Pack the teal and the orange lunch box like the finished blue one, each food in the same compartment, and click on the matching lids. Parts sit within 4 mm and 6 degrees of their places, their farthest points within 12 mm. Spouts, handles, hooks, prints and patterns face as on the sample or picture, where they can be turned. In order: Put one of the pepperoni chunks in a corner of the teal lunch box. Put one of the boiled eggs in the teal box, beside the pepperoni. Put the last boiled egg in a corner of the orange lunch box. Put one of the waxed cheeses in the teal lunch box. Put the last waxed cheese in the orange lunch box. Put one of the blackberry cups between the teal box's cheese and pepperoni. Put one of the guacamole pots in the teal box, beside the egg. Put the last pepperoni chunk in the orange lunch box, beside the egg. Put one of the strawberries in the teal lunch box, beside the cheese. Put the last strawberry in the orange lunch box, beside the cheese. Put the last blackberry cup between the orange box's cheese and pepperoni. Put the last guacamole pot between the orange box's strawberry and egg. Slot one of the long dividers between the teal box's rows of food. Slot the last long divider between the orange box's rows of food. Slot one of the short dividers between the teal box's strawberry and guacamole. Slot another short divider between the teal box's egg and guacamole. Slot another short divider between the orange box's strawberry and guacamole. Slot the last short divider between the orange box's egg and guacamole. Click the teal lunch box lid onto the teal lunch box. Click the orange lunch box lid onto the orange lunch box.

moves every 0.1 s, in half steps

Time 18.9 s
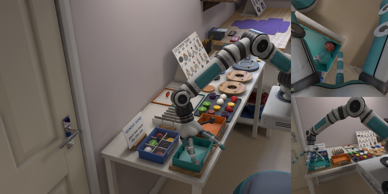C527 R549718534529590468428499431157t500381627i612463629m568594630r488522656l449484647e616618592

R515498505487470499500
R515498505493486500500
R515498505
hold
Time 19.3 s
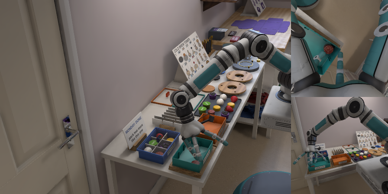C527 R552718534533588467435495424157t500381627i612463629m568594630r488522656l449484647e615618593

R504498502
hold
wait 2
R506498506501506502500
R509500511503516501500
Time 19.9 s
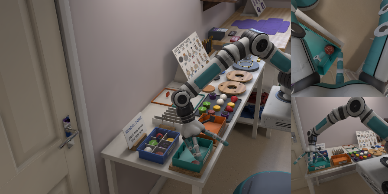C527 R553718535532589466433496426157t500381627i612463629m568594630r488522656l449484647e616617593

R514500517503530498500
R517502523504542495500
R519502526506550494500
R520504528506552494500
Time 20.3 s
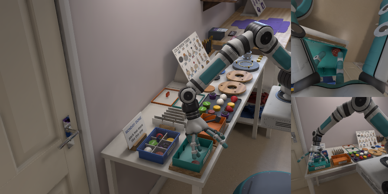C527 R556719540523589460412501453157t500381627i612463629m568594630r488522656l449484647e621611597

R517516523503546493500
R512530519501538494500
R506538510501522497500
R504534502
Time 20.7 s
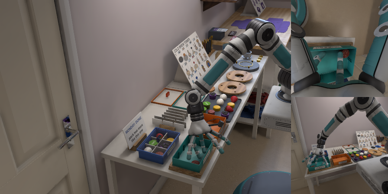C527 R557726543516589456403505474157t500381627i612463629m568594630r488522656l449484647e623608599

R503528501
R503518501
R502508499
R499500498
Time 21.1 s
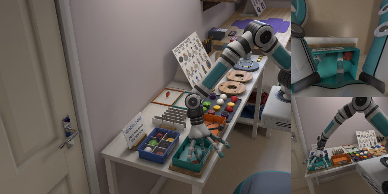C527 R557730543516589457404505474157t500381627i612463629m568594630r488522656l449484647e621610599

R497498499
R498498501
hold
hold
R504498502
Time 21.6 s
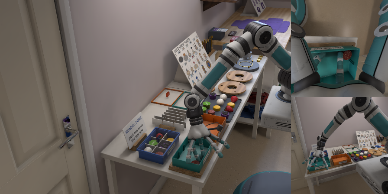C527 R556730543516589457404505474157t500381627i612463629m568594630r488522656l449484647e621611598

R506496501
R506488501
R503478501
R503462501
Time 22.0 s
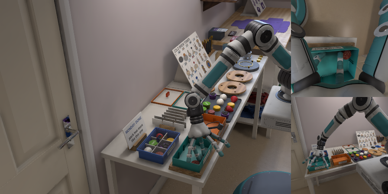C527 R557728543516589457404505474157t500381627i612463629m568594630r488522656l449484647e622609599

R500448500
R492442498
R481442496
R478458495
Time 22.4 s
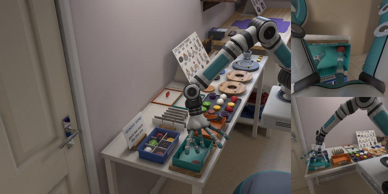C527 R554716542516589457404505474157t500381627i612463629m568594630r488522656l449484647e625606600

R482478497
R490492499
R497496499
hold
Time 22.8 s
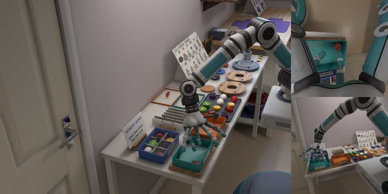C527 R551713541516589457404505474157t500381627i612463629m568594630r488522656l449484647e624607600

hold
hold
R502500499498492504500
R502500496498482508500
R504502495499470517500
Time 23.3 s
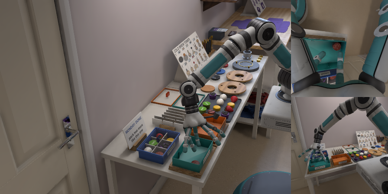C527 R551714541516589457406500465157t500381627i612463629m568594630r488522656l449484647e624608600

R505504492496456524500
R504506491496446527500
R502506492497444528500
R502506492499442529500
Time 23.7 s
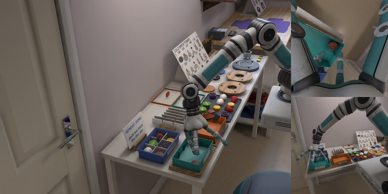C527 R551716539514591461430481431157t500381627i612463629m568594630r488522656l449484647e624608598

R503506493498442527500
R504506491497444525500
R503506493498450523500
R503510493500468514500
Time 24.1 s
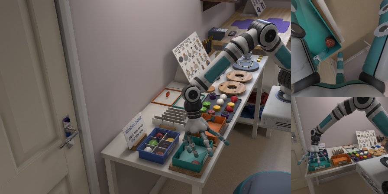C527 R551718537512593465467471410157t500381627i612463629m568594630r488522656l449484647e625609596

R503512493500484507500
R502508496
R503502501
R503500501
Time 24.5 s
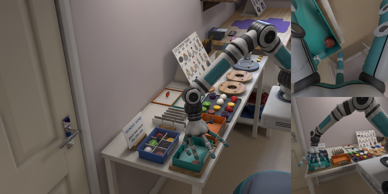C527 R551720536512593466472470409157t500381627i612463629m568594630r488522656l449484647e624609595

hold
hold
hold
R506502501509500504500
R509510499519500507500
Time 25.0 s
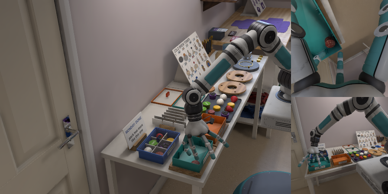C527 R552720537511594469472473408157t500381627i612463629m568594630r488522656l449484647e624609595

R508526497518500505500
R506540501511500502500
R504536502
R504524502501500502500
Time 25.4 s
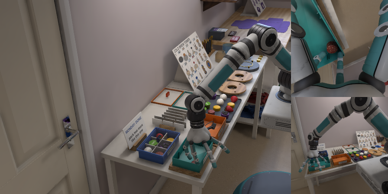C527 R552728537509597477472481406157t500381627i612463629m568594630r488522656l449484647e623612591

R501510502
R498500504
R499498506
R499498506
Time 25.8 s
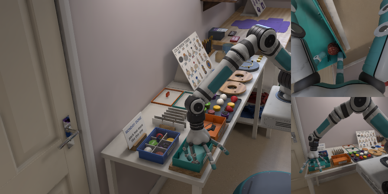C527 R552729537509597478473481406157t500381627i612463629m568594630r488522656l449484647e622612591

hold
hold
R504498500
R504496500
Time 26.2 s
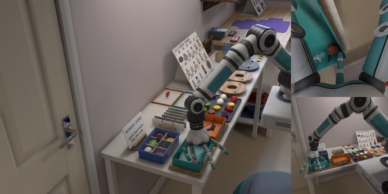C527 R552729537509597478472481406157t500381627i612463629m568594630r488522656l449484647e622612591

R504486500
R504470500
R502446499
R502430499
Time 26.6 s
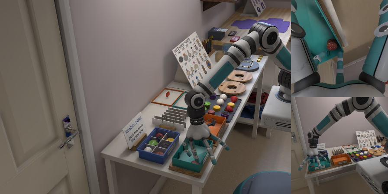C527 R552721537508597477472480406157t500381627i612463629m568594630r488522656l449484647e625610592

R503440501
R503460501
R501478502
R501490502
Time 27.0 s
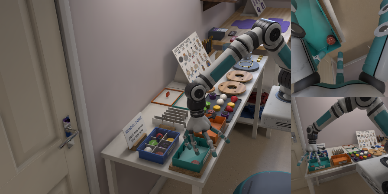C527 R552714537508597478472481406157t500381627i612463629m568594630r488522656l449484647e628607594

hold
R503496501
hold
R503498501
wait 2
R509498518500506500500
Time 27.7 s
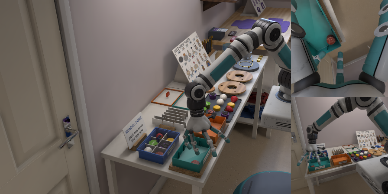C527 R552713537508597477472481406157t500381627i612463629m568594630r488522656l449484647e628607594

R516498540503512501500
R526498571504520500500
R538500597504528500500
R543500612504536500500
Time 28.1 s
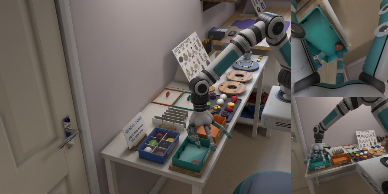C527 R557714552505598479458483411157t500381627i612463629m568594630r488522656l449484647e634600601

R546500617506540498500
R546500617507542500500
R545500619507544500500
R545500619506544498500
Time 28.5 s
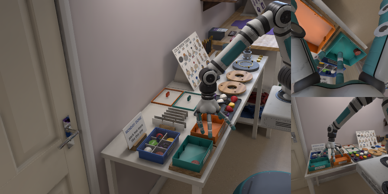C527 R567714578499598482432486428157t500381627i612463629m568594630r488522656l449484647e647593612

R545500619504546500500
R546500620506548501500
R546502620506548501500
R545502619504548502500
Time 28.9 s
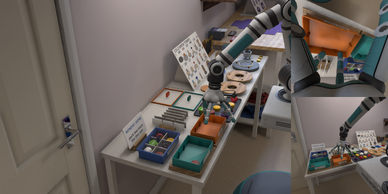C527 R576715604492599486411487457157t500381627i612463629m568594630r488522656l449484647e660589619

R545500619502548503500
R544500621501550502500
R544500621501550502500
R543502620500548504500
